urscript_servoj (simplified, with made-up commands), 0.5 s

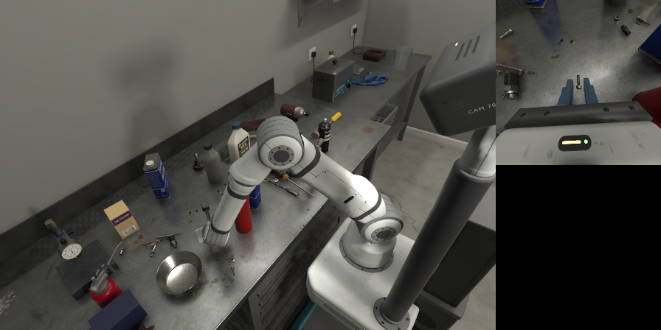R joints -43 37 116 -87 40 -38, 552 262 19, 66 -27 -70, -37 -93 0, 20. Torso joints 526. Base. Camera -51 585 853, 56 -53 -64, -74 -66 -10
servoj([-0.7505, 0.6525, 2.0309, -1.5129, 0.7049, -0.6660])
rq_move(210)
set_torso([0.526])
set_base([0.000, 0.000, 0.0000])

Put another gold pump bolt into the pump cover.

servoj([-0.7504, 0.6588, 2.0295, -1.5186, 0.7046, -0.6572])
rq_move(255)
